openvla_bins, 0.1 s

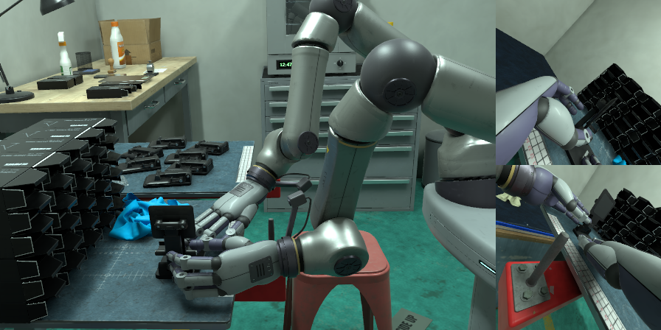R -33 178 943, -14 97 18, -75 1 -66, 35, tips 61 114 81, 34 159 105, 6 172 108, -22 161 106. L -99 145 781, -85 -4 53, 52 -30 80, 39, tips 18 -24 137, 25 -80 138, 6 -80 138, -14 -80 134. Camera 1225, -4 -95 -32

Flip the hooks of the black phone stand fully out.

128 128 128 128 128 128 47 128 128 128 128 128 128 128 128 128 128 128 128 129 128 128 128 128 128 99 128 129 128 128 128 128 128 128 128 128 128 128
